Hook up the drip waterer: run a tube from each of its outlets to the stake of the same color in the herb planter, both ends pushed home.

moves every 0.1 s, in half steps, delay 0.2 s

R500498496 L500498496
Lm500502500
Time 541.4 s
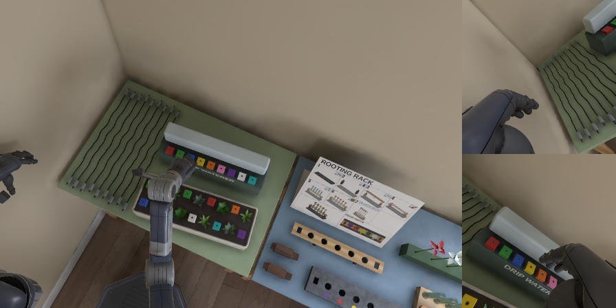C569 R477801341500600500537500593096t515488623i521606624m504606625r487607622l472604602e466800258 L353785333500600500463500407096t515512623i521394624m504394625r487393622l472396602e319789262

Li498500500m500519499r500511501l500502501
R502498498 L502498498i496500500m500544485r500542494l502524507
Li495500500m502556462r502564467l506554496
Lm502542456r503552448l507562468
Li498500500m502519468r502524453l504539454
Ll502512462
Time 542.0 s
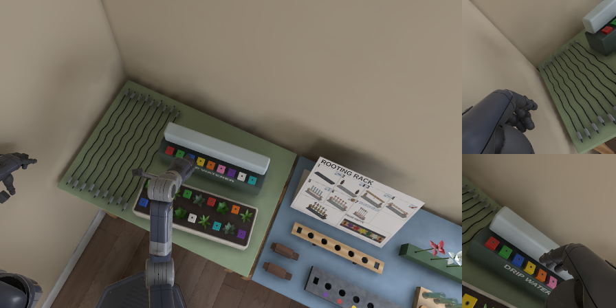C569 R477801341500600500537500593096t515488623i521606624m504606625r487607622l472604602e466800258 L353785333500600500463500407081t515512623i517394624m504438610r488436614l474422609e319789262

Lm500501493
Lm500500495r500500498
Rm500498500 Lr500500498l500500498
Ri498500500m500481499r500489501l500498501
Ri496500500m500456485r500458494l502476507
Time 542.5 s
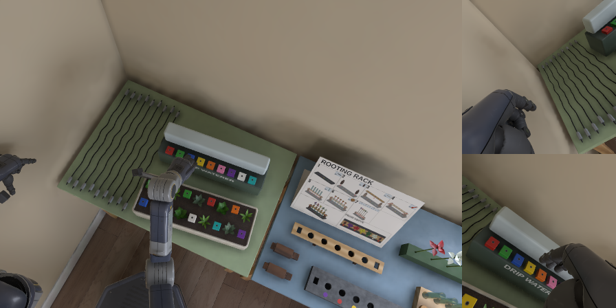C569 R477801341500600500537500593096t515488623i521606624m504606625r487607622l472604602e466800258 L353785333500600500463500407072t515512623i516395624m506457576r490460567l479461561e319789262

Ri495500500m502444462r502436467l506446496
Rm502458456r503448447l507438468
Ri498500500m502481468r502475456l504461454
Rl502488462
Rm500499493
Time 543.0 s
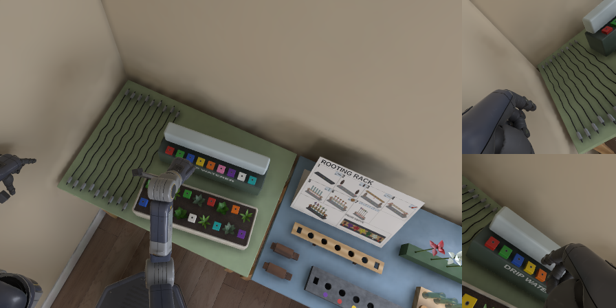C569 R477801341500600500537500593073t515488623i516605624m505548592r489543592l477551599e466800258 L353785333500600500463500407072t515512623i516394624m506456574r490460566l478461560e319789262

Rt500501500i499499500m500500495r500501495l501501494 Lt500499500i500501500
R503498494502502502500t500509501i499491501l500500498 L508500501500498498500t500491502i500509502
R507496491506506504500t500513501i500489501 L517504508503492494500t500489501i500511501
R511496489509512507500t500514499i500485496 L529510515503488490500t500486500i499515497
R513494485511516509500t500512494i500487491 L538512519503486486500t500488496i500512493
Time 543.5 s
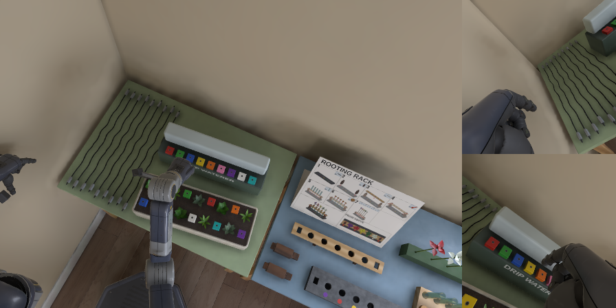C569 R477801341500600500538500593067t515490624i515602625m506544575r490540567l479539560e466800258 L354785333501600500463500407068t515510624i516397624m506456574r490460566l478461560e319789262

R514492481513518511500t500513486i501485483 L546514526503482484500t499489490i500514484
R516490479515520513500t500511484i501489486 L552516529504478482500t500488483i501511485
R518490479515524515500t501511488i501490492 L560518529504476478500t501491486i501510490
R520490478517526517500t501512494i501490498 L566518530504476476500t501489491i501510497
R520490476519526516500t501510498i500495500 L568516528502476474500t501489497i501510500e531528515
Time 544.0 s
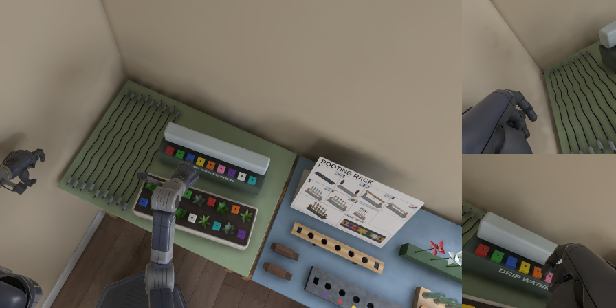C569 R480799338490599514554494584031t516514610i516577608m506544574r490540567l478539560e466806253 L366789341516599504481507402032t516487612i516423609m506456574r490460566l478461560e326797267

R520490476519526516500t501508499i501495500 L570516522502476474500t501489499i501505500
R520490476519524516500t500500499i501497499r500500499 L571514518504478474500t500496500i500501500
R520490476519524518500t500507497i502488495m500500498r500500497l501500498 L571512516504478472500t500496498i501507497m500500499r500500499l501500498
R518490477519526518500t500500501i500498500m501500500r500500499l501500500 L571512512502478472500t500504500i500502500m501500500r501500500l501500500
R518492477517526515500t501501501m500500501r500500501 L572510508500478472500t501499500m500500501r500500501
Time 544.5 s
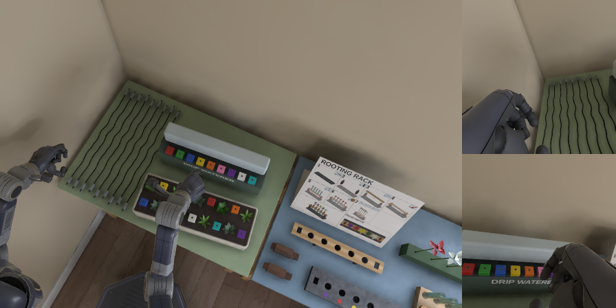C569 R485797333481593532572491569015t517526606i517568608m506544574r490540566l478539560e465810247 L384794348535593511503511401015t517474607i517432608m506456574r490460566l478461560e334804270

R518492475517526515500t501502500i500498501m500500501r500500501 L570508504501480470500t501495499i501505499m500500499r500499500l501500500e540528499
R518492475519526516500t501513495i502488495m500500497r500501498l500500498 L568506500503482470500t502484494i503515492m500500497r500500497l500500498e541528495
R518492477517524515500t500501500i500501500m500501500r500501500l499500500 L565506496502482472500t500498499i500502499m500499500r500500499l500500499e541528493
R514492479515522513500t500497502m500500501r500500501l500500501 L559504491500484474500t500504502i499494503m500500502r500500501l500500501
R513492483513520511500l500500501 L551502490500486478500m500500502
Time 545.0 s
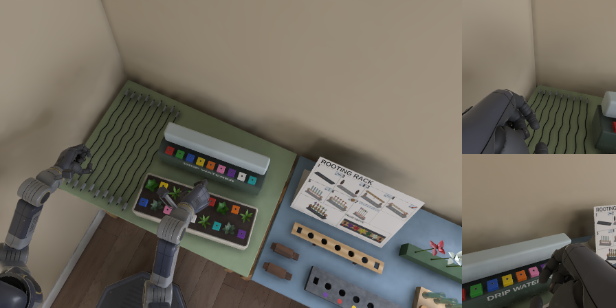C569 R489794328478582552588493547006t518531605i518560606m506543573r490540566l479539559e464815241 L404796351556580521525508403005t518469605i519440605m506457573r490459565l479461559e345812270

R511494485513516511500 L543502492500490480500l500500501
R509496487509514509500 L535502491499492484500
R509496489507512507500t500499500 L529500490501492486500
R505496490506506504500 L521498492501494490500
R503498494502502502500
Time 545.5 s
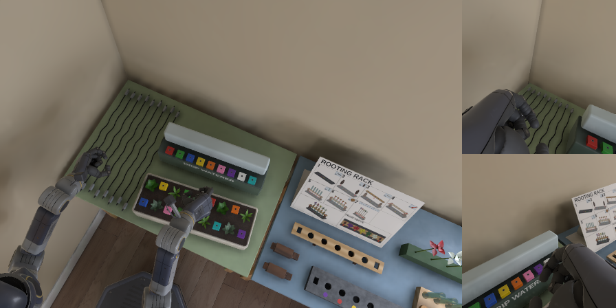C569 R493792325480573566595498531011t518528607i518566607m506543574r490540566l478539559e463818236 L417797350568567529537501407012t518472606i518435608m506456574r490460566l479461560e355818268

hold
hold
hold
hold
hold
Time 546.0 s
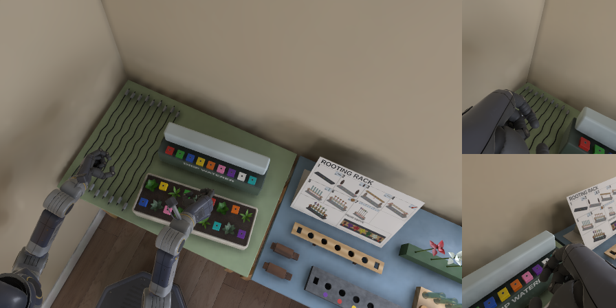C569 R493792324480571568596500528012t518528607i518566607m506543574r490540566l478539559e463818236 L420797349570564531540500408012t518472607i518435608m506456574r490460566l479461560e357819267

R503498494
L500498496
hold
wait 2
B504503499
B515509496
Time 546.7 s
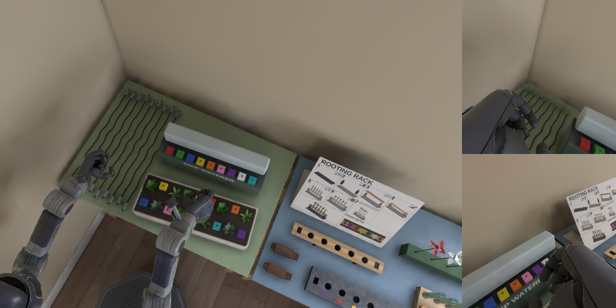C569 R494792324480571568596500528012t518528607i518566607m506543574r490540566l478539559e463818236 L420797349570564531540500408012t518472607i518435608m506456574r490460566l479461560e357819267

B528517493
B539523491
B544525490
B542524490
B533520492
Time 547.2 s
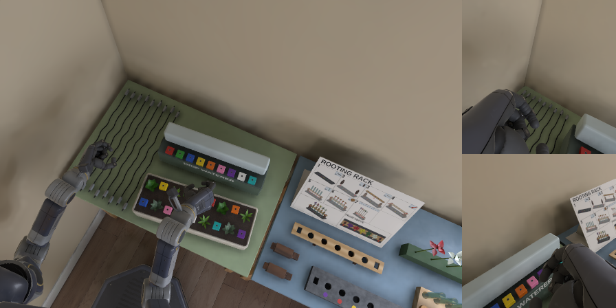C569 R494791333481571568597500526012t518528607i518566607m506543574r490540566l478539559e462818247 L421796360571564530538500408012t518472607i518435608m506457574r490460566l479461560e356819280

B521512495
hold
hold
hold
R500500500
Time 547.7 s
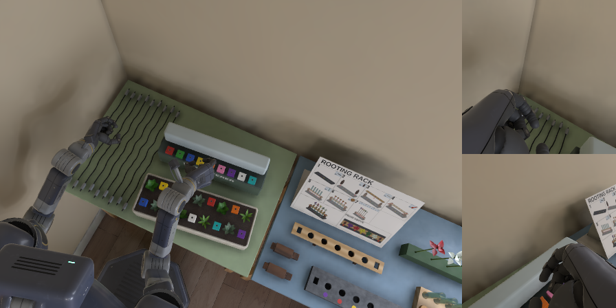C569 R495792351483571568597500524012t518528607i518566607m506543574r490540566l478539559e461818263 L422797379572564527536500407012t518472607i518435608m506457574r490460566l479461560e356819299

hold
hold
hold
hold
hold
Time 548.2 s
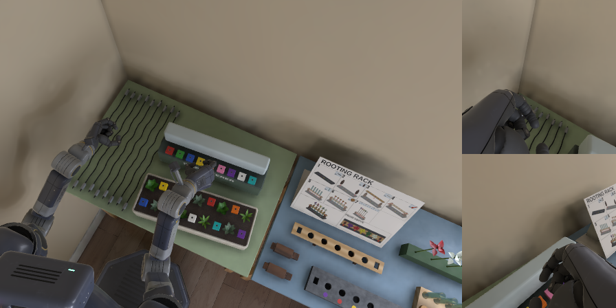C569 R495792350483571568597500524012t518528607i518566607m506543574r490540566l478539559e461818263 L422797379572564527536500407012t518472607i518435608m506457574r490460566l479461560e356819299

hold
B501500500
B509500500
B520501500
B532501501
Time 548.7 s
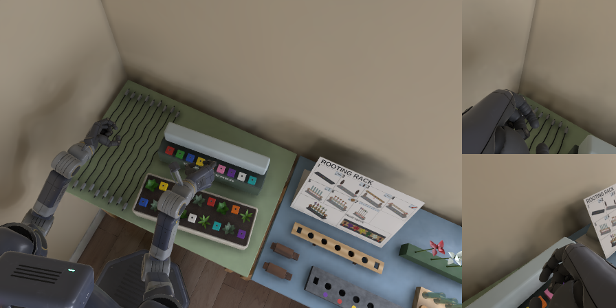C569 R495792350483571568597500524012t518528607i518566607m506543574r490540566l478539559e461818263 L422796378572564528536500407012t518472607i518435608m506457574r490460566l479461560e356819299

B542501501
B548501501
B550502500
B548502501
B543502501
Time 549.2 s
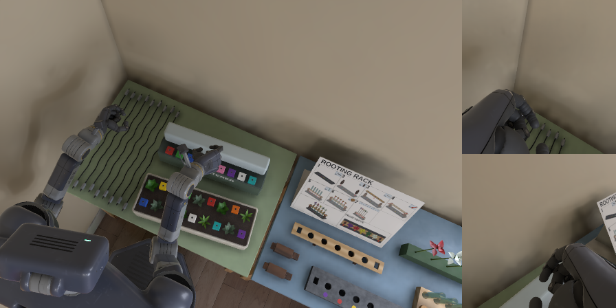C569 R503792370483571568597500524012t518528607i518566607m506543574r490540566l478539559e470818285 L430797398571564528536500407012t518472607i518435608m506457574r490460566l479461560e365819321

B534501501
B523501500
B511500500
hold
hold
